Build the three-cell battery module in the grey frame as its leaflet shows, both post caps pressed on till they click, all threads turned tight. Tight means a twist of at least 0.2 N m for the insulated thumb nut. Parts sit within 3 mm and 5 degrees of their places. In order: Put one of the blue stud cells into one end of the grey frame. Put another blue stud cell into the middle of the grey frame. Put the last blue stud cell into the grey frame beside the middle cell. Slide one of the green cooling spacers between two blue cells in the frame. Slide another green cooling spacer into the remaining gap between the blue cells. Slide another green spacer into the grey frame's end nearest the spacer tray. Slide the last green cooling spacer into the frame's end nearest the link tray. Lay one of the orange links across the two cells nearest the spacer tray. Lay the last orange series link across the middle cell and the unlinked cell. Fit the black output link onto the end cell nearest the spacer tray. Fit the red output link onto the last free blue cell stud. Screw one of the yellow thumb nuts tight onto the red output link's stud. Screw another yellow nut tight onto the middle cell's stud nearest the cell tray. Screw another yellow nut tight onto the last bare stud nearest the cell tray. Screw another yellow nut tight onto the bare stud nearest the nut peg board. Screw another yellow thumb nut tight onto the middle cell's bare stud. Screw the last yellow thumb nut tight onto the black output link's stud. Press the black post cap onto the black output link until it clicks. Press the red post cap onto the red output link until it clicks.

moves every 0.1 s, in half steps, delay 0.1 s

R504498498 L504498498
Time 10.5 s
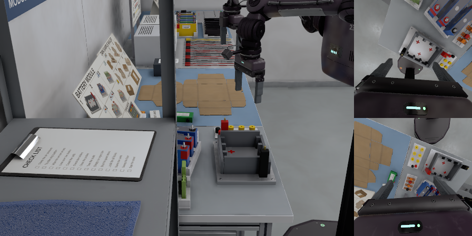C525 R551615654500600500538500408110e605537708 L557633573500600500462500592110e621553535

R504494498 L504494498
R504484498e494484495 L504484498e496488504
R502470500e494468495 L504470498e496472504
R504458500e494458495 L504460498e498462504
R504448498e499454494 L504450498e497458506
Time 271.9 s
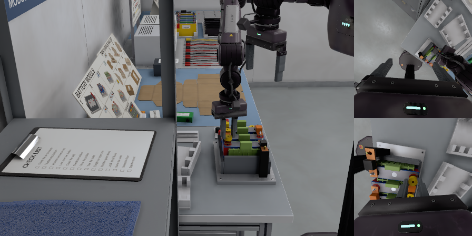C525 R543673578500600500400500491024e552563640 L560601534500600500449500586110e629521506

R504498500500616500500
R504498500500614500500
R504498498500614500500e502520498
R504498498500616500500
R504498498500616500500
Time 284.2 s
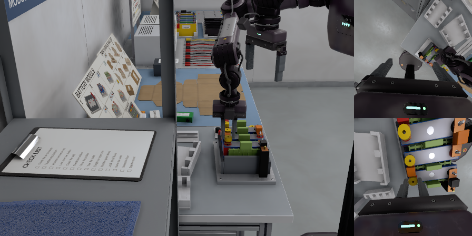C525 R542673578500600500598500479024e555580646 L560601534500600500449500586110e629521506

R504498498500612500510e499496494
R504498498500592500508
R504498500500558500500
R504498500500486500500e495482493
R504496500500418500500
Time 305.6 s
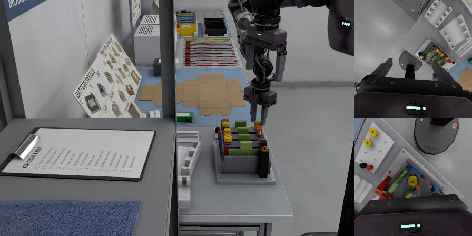C525 R573673605500600500575500433032e565581674 L560601534500600500449500586110e629521506

R504498500500386500500
R502498500500386500500
R502498500500384500500
R502498500500384500500
R504500500500384500500e493488493
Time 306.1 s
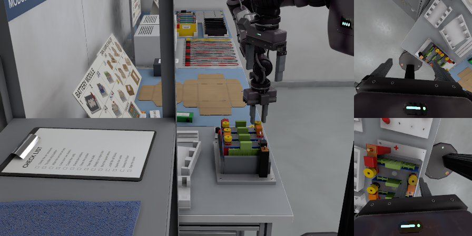C525 R573673605500600500589500545032e564578674 L560601534500600500449500586110e629521506

R504500498500386500500
R502498498500386500500
R502498500500384500500
R502498500498384500500
R504498500498384500500e494488495
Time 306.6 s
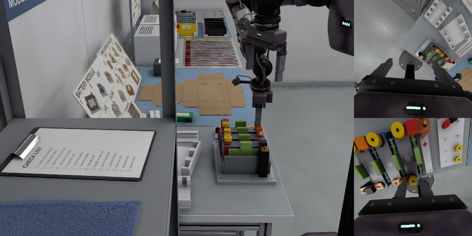C525 R573673605500600500510500599032e563576672 L560601534500600500449500586110e629521506

R504498500500386500500
R502498498500386502500
R502498498500384500500
R502498500500384500500
R502498500500386500500e494490495
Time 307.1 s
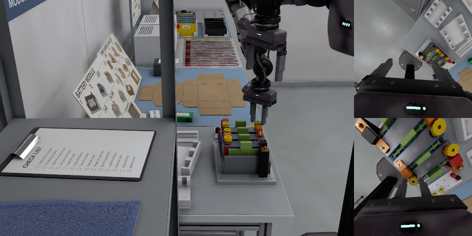C525 R573673605500600500415500553032e561574671 L560601534500600500449500586110e629521506

R504498500500386500500
R502500500500386500500
R502500500500386500500e493488491
R502498498500388500483
R504498498500408500500
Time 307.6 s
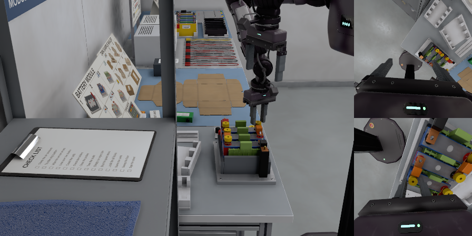C525 R573673605500600500415500448032e560571670 L560601534500600500449500586110e629521506

R504498498500436500500
R502498500500466500500
hold
hold
hold
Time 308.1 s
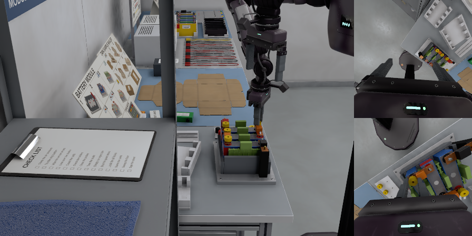C525 R573673605500600500452500412025e560570669 L560601534500600500449500586110e629521506

hold
R502498500500550500500
R502498498500600500500
R502498500500614500500e502504500
R502498500500614500500
R502498500502614500500
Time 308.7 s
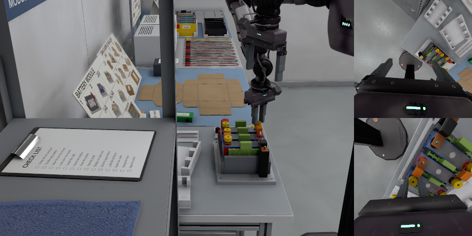C525 R573673605500600500407500465025e561572671 L560601534500600500449500586110e629521506

R504498500502614500500
R504498500500616500500
R504498500500616500500
R504498498500616500500e500504498
R504498498500616500500
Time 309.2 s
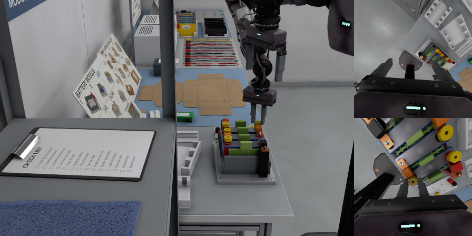C525 R573673605500600500419500559025e562574672 L560601534500600500449500586110e629521506

R504498498500614500500
R504498498500616500500
R504498498500616500500
R504498498500614500500
R504498498500614500500e500504500
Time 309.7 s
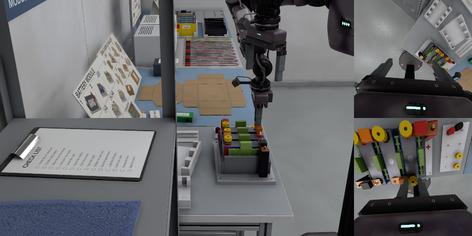C525 R573673605500600500518500598025e563577673 L560601534500600500449500586110e629521506

R504498498500616500500
R504498496500616500500
R504498496500616500500
R504498496498614500500
R504498496498614500500e502502500
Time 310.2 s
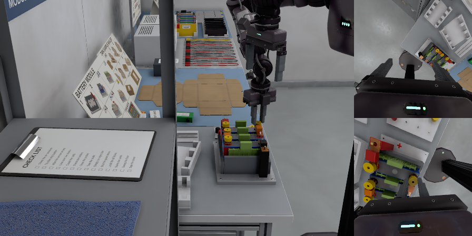C525 R573673605500600500596500527025e564579674 L560601534500600500449500586110e629521506

R504498496500616500500
R504498496500612500510
R502498498498590500507
R502498498498556500500
R502498498500486500500
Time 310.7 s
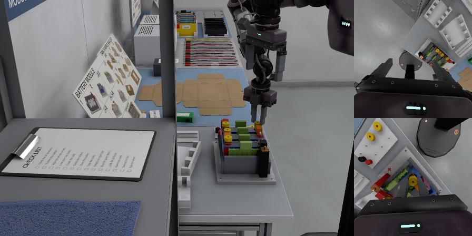C525 R573673605500600500570500428027e565581674 L560601534500600500449500586110e629521506

R504498500500418500500
R504498500500388500500e492488495
R502498500500384500500
R502498498500384500500
R502498500500386500500
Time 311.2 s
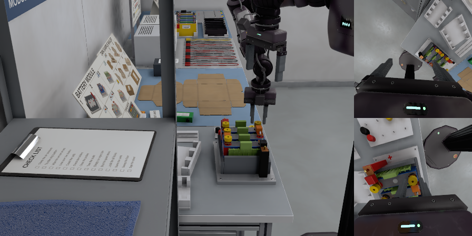C525 R573673605500600500600500492032e564579674 L560601534500600500449500586110e629521506

R504498500500386500500
R504498500500384500500e493488493
R502498498500384500500
R502498498500384502500
R504500500500384500500
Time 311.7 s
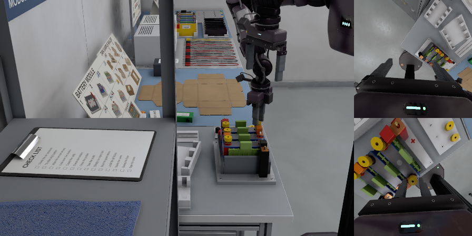C525 R573673605501600500552500586032e563577673 L560601534500600500449500586110e629521506

R504498500500386500500
R502498498498386500500
R502498500498386500500e495488491
R502498500500384500500
R502498498500384502500
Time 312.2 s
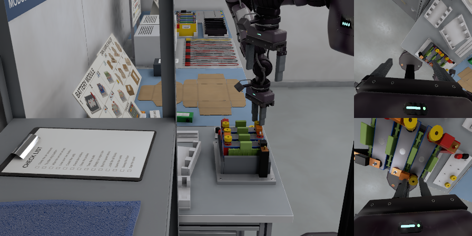C525 R573673605501600500447500584032e562575672 L560601534500600500449500586110e629521506

R502500500500384500500
R504498500500386500500
R504498500500386500500e493488491
R502498500500384500500
R502498498500384500500
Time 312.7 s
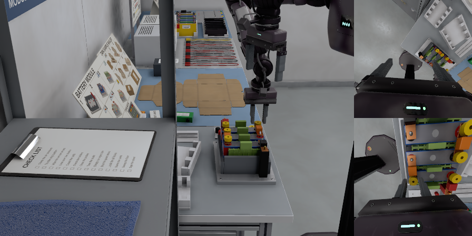C525 R573673605500600500401500489032e561573671 L560601534500600500449500586110e629521506

R504500498500390500483
R502500498500410500500
R502498500500436500500
R504498500500466500500
hold
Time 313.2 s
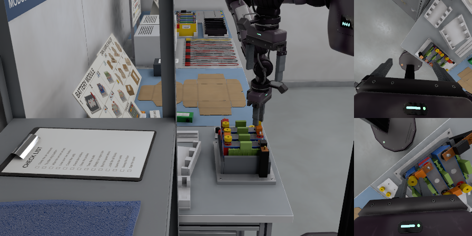C525 R573673605500600500450500413025e560571670 L560601534500600500449500586110e629521506

R502498500500498500500
hold
hold
hold
R502498500500550500500e498498496
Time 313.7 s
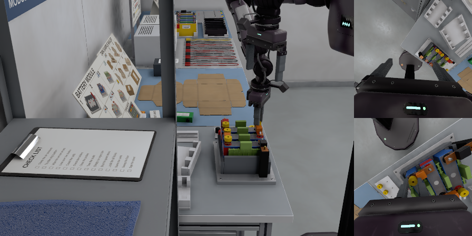C525 R573673605500600500452500412024e560571670 L560601534500600500449500586110e629521506

R502498500500600500500
R502498500500614500500
R502498500500614500500
R502498500500614500500
R504498500502616500500e500508496
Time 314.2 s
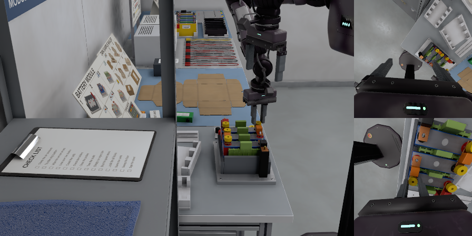C525 R573673605500600500401500485024e561572671 L560601534500600500449500586110e629521506

R504498500502616500500
R504498500500616500500
R504498498500616500500
R504498498500616500500e500504498
R504498498500616500500
